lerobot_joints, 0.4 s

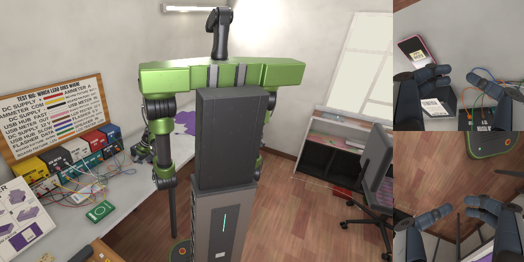R joints 21 -15 132 -39 -102 -118, 318 -385 946, 0 0 -100, 11 99 0, 19, tips 0 -19 130, 12 18 130, -12 18 130. L joints 6 -9 117 -41 -107 -84, 401 325 893, 15 2 -99, -37 93 -4, 25, tips 0 21 129, 12 -20 131, -12 -20 131. Torso joints 680. Base. Camera -712 260 1757, 84 -21 -50, -23 -97 2
{"right_j1.pos": 21.0, "right_j2.pos": -15.0, "right_j3.pos": 131.8, "right_j4.pos": -39.3, "right_j5.pos": -101.7, "right_j6.pos": -118.2, "right_grip.pos": 15, "right_thumb_x.pos": 0.0, "right_thumb_y.pos": -18.6, "right_thumb_z.pos": 129.5, "right_index_x.pos": 11.5, "right_index_y.pos": 17.5, "right_index_z.pos": 130.2, "right_middle_x.pos": -11.5, "right_middle_y.pos": 17.9, "right_middle_z.pos": 130.2, "left_j1.pos": 6.4, "left_j2.pos": -9.0, "left_j3.pos": 117.3, "left_j4.pos": -40.5, "left_j5.pos": -107.4, "left_j6.pos": -84.4, "left_grip.pos": 19, "left_thumb_x.pos": 0.0, "left_thumb_y.pos": 21.5, "left_thumb_z.pos": 129.4, "left_index_x.pos": 11.5, "left_index_y.pos": -20.1, "left_index_z.pos": 130.7, "left_middle_x.pos": -11.5, "left_middle_y.pos": -20.3, "left_middle_z.pos": 131.0, "t1.pos": 679.6, "forward.pos": 0.0, "left.pos": 0.0, "turn_left.pos": 0.0}

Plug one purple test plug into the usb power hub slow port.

{"right_j1.pos": 21.0, "right_j2.pos": -14.5, "right_j3.pos": 132.8, "right_j4.pos": -39.5, "right_j5.pos": -102.8, "right_j6.pos": -119.2, "right_grip.pos": 16, "right_thumb_x.pos": 0.0, "right_thumb_y.pos": -18.6, "right_thumb_z.pos": 129.6, "right_index_x.pos": 11.5, "right_index_y.pos": 17.4, "right_index_z.pos": 130.3, "right_middle_x.pos": -11.5, "right_middle_y.pos": 17.8, "right_middle_z.pos": 130.3, "left_j1.pos": 6.4, "left_j2.pos": -8.7, "left_j3.pos": 118.4, "left_j4.pos": -40.9, "left_j5.pos": -108.6, "left_j6.pos": -85.4, "left_grip.pos": 20, "left_thumb_x.pos": 0.0, "left_thumb_y.pos": 21.6, "left_thumb_z.pos": 129.5, "left_index_x.pos": 11.5, "left_index_y.pos": -19.9, "left_index_z.pos": 130.6, "left_middle_x.pos": -11.5, "left_middle_y.pos": -20.2, "left_middle_z.pos": 131.0, "t1.pos": 722.9, "forward.pos": 0.0, "left.pos": 0.0, "turn_left.pos": 0.0}
